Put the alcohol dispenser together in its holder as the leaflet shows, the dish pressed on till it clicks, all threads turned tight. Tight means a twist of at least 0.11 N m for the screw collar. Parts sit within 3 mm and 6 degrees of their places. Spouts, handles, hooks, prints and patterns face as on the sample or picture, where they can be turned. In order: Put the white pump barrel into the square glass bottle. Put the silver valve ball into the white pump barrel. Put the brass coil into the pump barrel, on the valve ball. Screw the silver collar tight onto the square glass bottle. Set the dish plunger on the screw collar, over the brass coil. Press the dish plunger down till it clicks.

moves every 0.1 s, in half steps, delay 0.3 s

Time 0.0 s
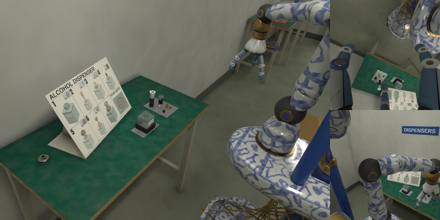C535 R611618517500600500443500418142t500418647i571541647m429541647e643540443

hold
B502502503
B508507509
B515514518
B522521527
B528527536
B534533543
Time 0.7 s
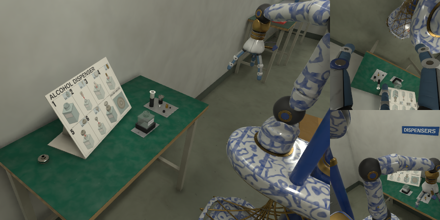C535 R607618516499600500444500417142t500418647i571541647m429541647e642540443

B538537547
B542542552
B544544555
B545545557
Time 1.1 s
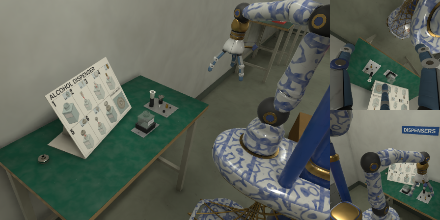C535 R580618508500600500454500411142t500418647i571541647m429541647e625540440

B544544557
B543543555
B540540551
B538537547
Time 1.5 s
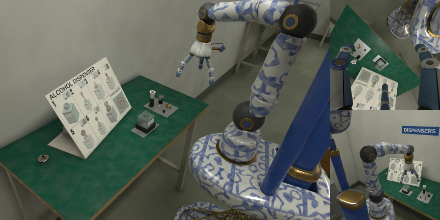C535 R542618489500600500470500405142t500418647i571541647m429541647e599540430

B533532541
B527526534
B521520526
B514513517
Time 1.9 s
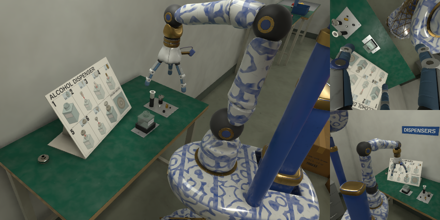C535 R512618468500600500485500401142t500418647i571541647m429541647e575540418

B506506508
hold
hold
hold
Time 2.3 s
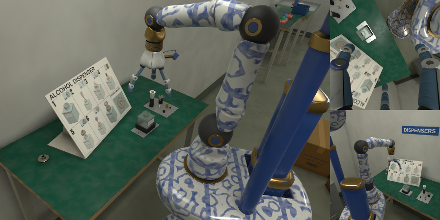C535 R499618457500600500492500400142t500418647i571541647m429541647e564540410

hold
hold
R500502511500502500500t500502500i499499500m501499500
R501506526500504500500t500507500i494497500m506497500
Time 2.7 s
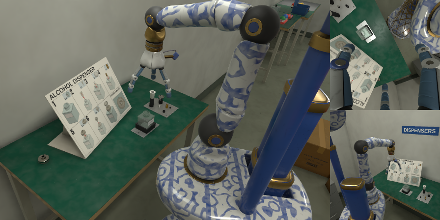C535 R499618457500600500492500400142t500418647i571541647m429541647e564540409

R502512549500508500500t500512500i490494500m510494500
R502518569500510500500t500511500i490495500m510495500
R504522588500512500500t500509500i491495500m509495500
R503524600500516500500t500506500i491495500m509495500
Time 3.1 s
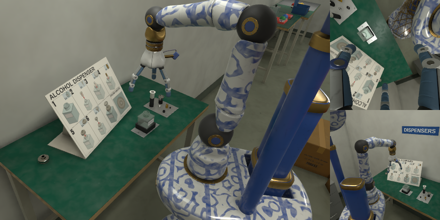C535 R499619461500600500489500401138t500423647i567539647m433539647e562540410

R505526605503516501500t500505500i491494500m509494500
R504528608503516501500t500505500i491495500m509495500
R503526606502516499500t500506500i491495500m509495500
R506526607502516499500t500507500i497498500m503498500
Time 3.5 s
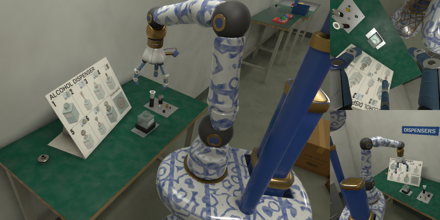C535 R500624480500600499479499402112t500435647i555532647m445532647e547540414

R506528607503516501500t500508500i497498500m503498500
R506528607503516501500t500508500i497498500m503498500
R504528608503518501500t500506500i486492499m514492499
R503528606501518502500t500498500i499500500m501499500
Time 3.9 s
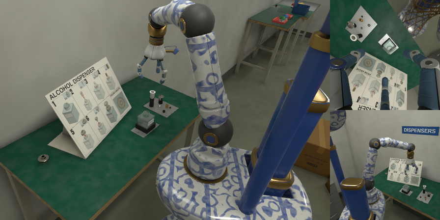C535 R502630503500600499468499405095t500442647i547527647m453527647e527547426

R504530603501516502500t500501500i501501500m499501500
R503534595503514501500i505503500m495503500
R501544572503512501500
R501552546503508501500
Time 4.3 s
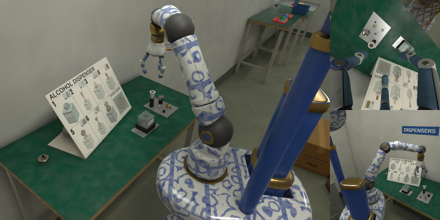C535 R503636526500600499456499410082t500447647i540523647m460523647e517559445

R502544523e489528520
R500530509
R498516501
R500508500
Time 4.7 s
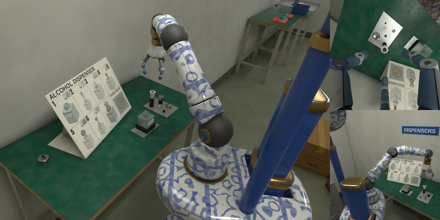C535 R504646540500600499450500413086t500449647i544526647m456525647e515571459

R500502500
hold
hold
R500500500
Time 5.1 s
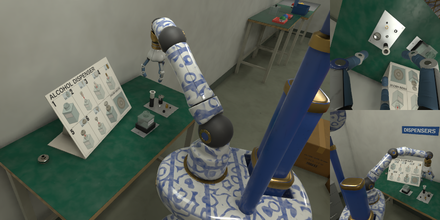C535 R504649541500600500450500413086t500449647i544526647m456525647e514573460

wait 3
R499508498t500505500i495497500m505497500
R497520499t500511500i491494500m510494500
R497538499t500512500i490494500m510494500
R497552499t500512500i490494500m510494500
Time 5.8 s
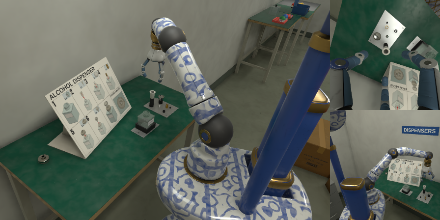C535 R504650541500600500450500413086t500449647i544526647m456525647e514573460

R495558498t500513500i489494500m511494500
R494560496t500503499i497498499m503498499
R497554497t500507498i492496498m508496498
R499546498t500503500i497498500m503498500
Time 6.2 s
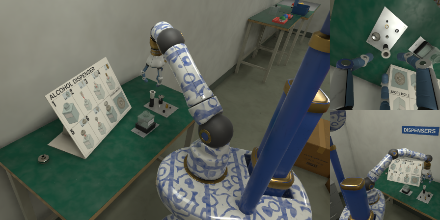C535 R503659540500600500450500414059t500463647i533519647m467519647e513575461

R497536499t500504500i497498500m503498500
R497530499t500506499i494496498m506496498
R500522500t500503500i497498500m503498500
R502514499t500504501i497498501m503498501
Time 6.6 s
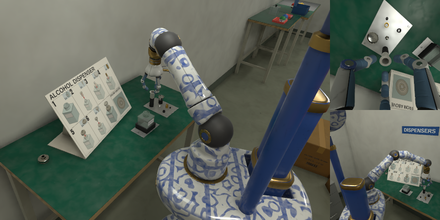C535 R502670540500600500450500413044t500470646i526515646m474515646e511579463

Rt500503501i499499502m501499502
R500500500t500504501i497498501m503498501
Rt500506500i495498500m505498500
Rt500506500i495497500m505497500
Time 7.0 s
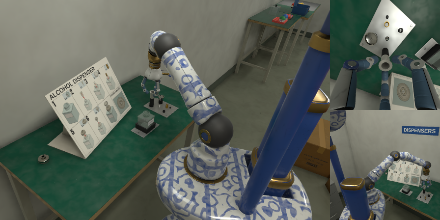C535 R502675540500600500450500414036t500475647i523513646m477513646e510581464

Rt500506500i495497500m505497500
R500500500t500506500i495497500m505497500
Rt500506500i495497500m505497500
Rt500503498i496498498m504498498
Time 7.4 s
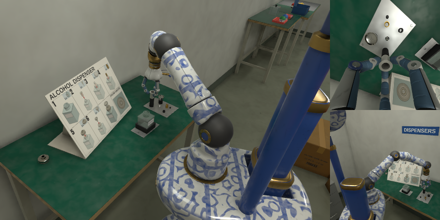C535 R502674540500600500450500414024t500481647i518510647m482510647e510581464

Rt500506496i491495495m508495495
Rt500509494i487492492m513493492
R500498500t500510495i487492493m513493493
R500488500
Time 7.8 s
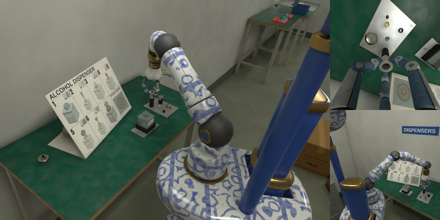C535 R502675540500600500450500414020t500484647i517510648m484509648e510581464

R500474500e497492493
R500450500e500484489
R501432497e506474484
R499424483500504500500
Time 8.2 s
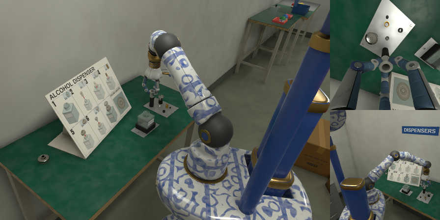C535 R502673540500600500450500414018t500485646i516509646m485508646e511581464

R495426465500508500500
R494440437500512500500
R491456412500516500500
R491468397497520499500
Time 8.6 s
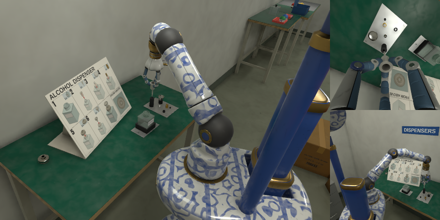C535 R502658537500600500448500415018t500485646i516509646m485508646e511575460

R491478392497522499500e507446413
R490482393497522499500e512450414
R490484395497520499500e523454420
R492494407497518499500
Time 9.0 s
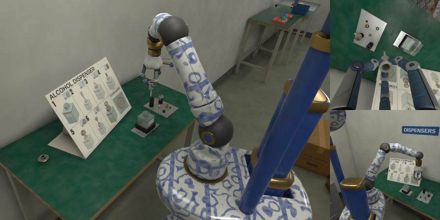C535 R500649518499600501437500422018t500485646i516509646m485508646e513561444

R493502424497516499500
R494512452499510498500
R497518473
R500514489
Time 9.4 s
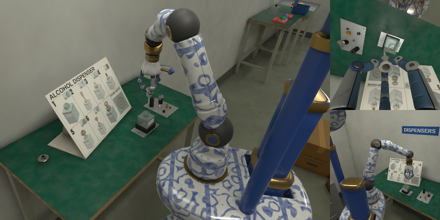C535 R498647497499600501427500432018t500485646i516509646m485508646e518551427

R499508498
R500504500
hold
hold
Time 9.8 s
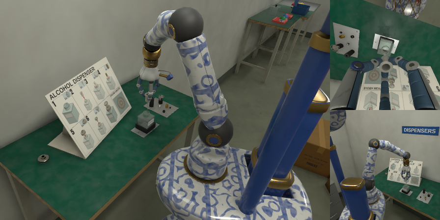C535 R497650492500600500425500434018t500485646i516509646m485508646e520549423

hold
Rt500508496i487493493m513495493
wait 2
R500510500
R498524501
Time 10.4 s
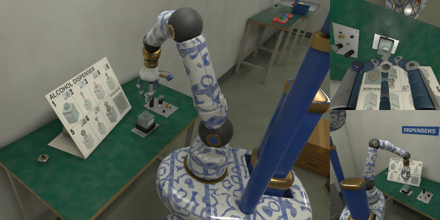C535 R497650492500600500425500434018t500485646i516509646m485508646e519549423

R497542499
R497554499
R497552499
R498542501
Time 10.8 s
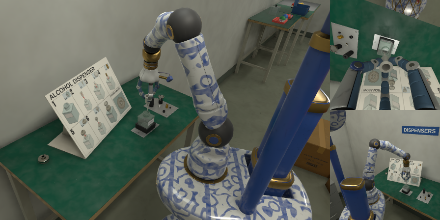C535 R497653492500600500425500434018t500485646i516509646m485509646e518550424

R500536500
R502534499e481516511
R501526502
R501520502500502500500t500506498i490495495m509495496
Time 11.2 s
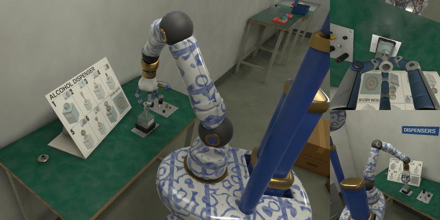C535 R497664492500600500425500434018t500485646i516509646m485509646e513553427

R500512500t500502500i496498499m503498499
Rt500499500i501500500m499500500
R500502500i501501500m499501500
R500506500t500501499i499500500m502500499
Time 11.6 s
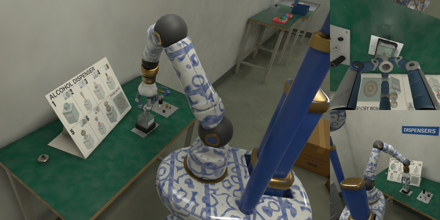C535 R497670492500600500424500435018t500485646i516509646m485509646e510556430

R500506500t500501499i499500499m501500499
R500504500t500497500i502501500m498502500
Rt500488500i508505500m492505500
Rt500485500i511506500m489507500
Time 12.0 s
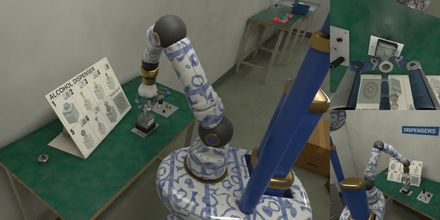C535 R497671492500600500424500435021t500483646i517510647m483509646e510557430

Rt500490500i511506500m491505500
R500500500t500497500i504502500m497502500
Ri499500500
Rm502499500
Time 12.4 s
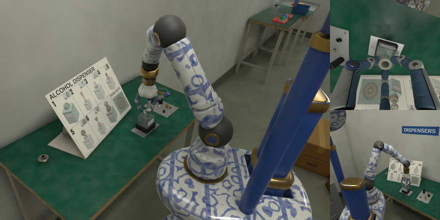C535 R497672492500600500424500435036t500474646i523513646m477513646e509557430

R500498500
R500488500
R501476502
R505464511500502500500
R510458526500504500500t500502500i498499500m501499500
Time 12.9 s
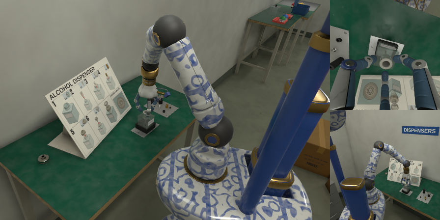C535 R497671492500600500424500435043t500471646i525515646m475515646e509557430

R518468551500510500500t500507500i494496500m506496500
R526486574500514500500t500504500i498499500m502499500
R532506591500516500500t500503499i495497498m505497498e482538563
R534520596500518500500t500501500i499499500m501500500e480550573
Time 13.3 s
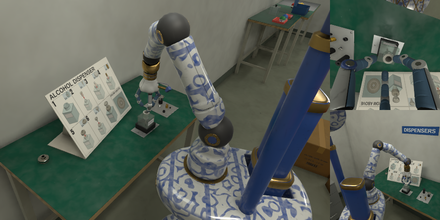C535 R498664495500600500423500436042t500471646i525515646m475514646e512555429

R534526596500518500500t500503501i497498501m503498501e488554576
R534528596502518499500t500503501e497556576
R532536591503516501500t500504501i497498501m503498501e502558574
R529546584503516501500t500502499i497498499m502499499
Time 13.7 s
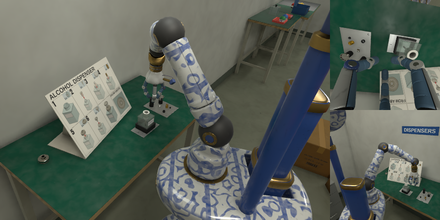C535 R505665513500600499416500446031t500476646i520512645m480512645e509562442

R521552563503512501500t500506498i492495497m507496497
R513554540503508501500t500502499i498499499m502499499
R506542519t500505499i495497498m506497498
R502528505t500499501i502501501m498501501
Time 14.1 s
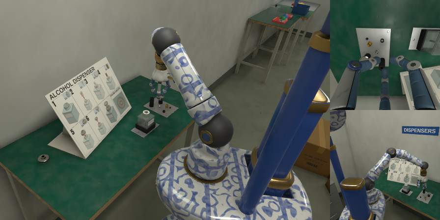C535 R512672533500600499410500457025t500480647i518510647m482510647e509576459

R500516500500500500500t500501500i498499500m502499500
Rt500497501i503502502m497502502
R500502500
Rm498501501
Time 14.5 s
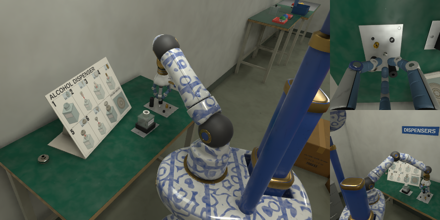C535 R514682539500600500408500460015t500484645i513508645m487508645e510583465

hold
hold
hold
R500508500t500497500i503502500m497502500
